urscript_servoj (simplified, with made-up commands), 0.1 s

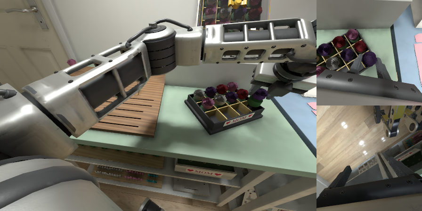R joints 135 105 -106 141 -74 116 -139, 220 -360 93, 0 0 -100, 0 100 0, 110. L joints 95 -1 -84 71 -117 91 77, 555 -57 100, 49 6 -87, 12 -99 0, 39. Torso joints 223. Base. Head 32 42. Camera 110 44 342, 62 39 -68, 53 -85 0
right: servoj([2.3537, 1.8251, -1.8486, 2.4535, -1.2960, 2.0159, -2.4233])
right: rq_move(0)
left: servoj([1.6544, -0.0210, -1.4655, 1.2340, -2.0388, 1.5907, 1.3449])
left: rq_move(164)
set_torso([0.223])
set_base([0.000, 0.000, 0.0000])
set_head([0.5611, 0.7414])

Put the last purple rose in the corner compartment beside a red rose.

left: servoj([1.6294, -0.0161, -1.4827, 1.2457, -2.0556, 1.5707, 1.3602])
left: rq_move(254)
